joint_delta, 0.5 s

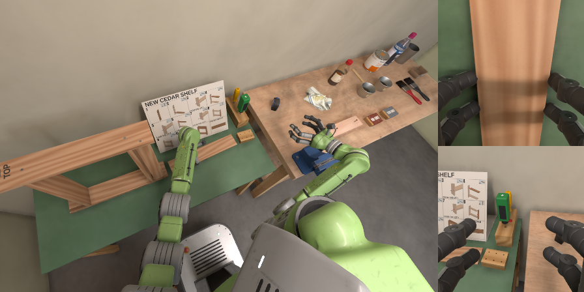R joints 76 -10 56 82 115 -123 80, 409 -525 338, 93 17 -34, 18 -98 -1, 71, tips 18 -44 147, 18 44 147, -18 44 147, -18 -43 146. L joints -29 32 22 35 34 -109 68, 562 -70 17, 0 2 -100, -100 -7 0, 70, tips 18 44 146, 18 -42 146, -18 -42 147, -18 45 146. Torso joints 756. Base. Camera 175 56 1035, 35 -27 -90, -41 -90 11

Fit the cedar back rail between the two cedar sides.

R500500500500500500500501i500500500m500500500r500500500 L490512511487495469525485t500493499i500511499m500510499r500489499 B500500500
